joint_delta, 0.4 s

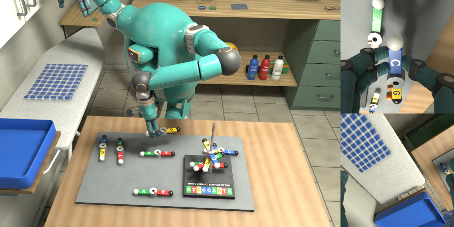R joints -9 147 64 89 -34 108 139, 313 -201 459, 0 0 -100, 0 100 0, 126, tips 0 -75 146, 12 74 147, -12 74 147. L joints 102 74 -90 111 -79 86 -82, 421 270 110, -10 12 -99, -74 -67 -1, 12, tips 0 12 146, 12 -17 147, -12 -16 147. Torso joints 468. Base. Camera 1139 822 949, -64 -43 -64, -56 83 0

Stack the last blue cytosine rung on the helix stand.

L542587517400590574696488t500485493i500513495m500512495
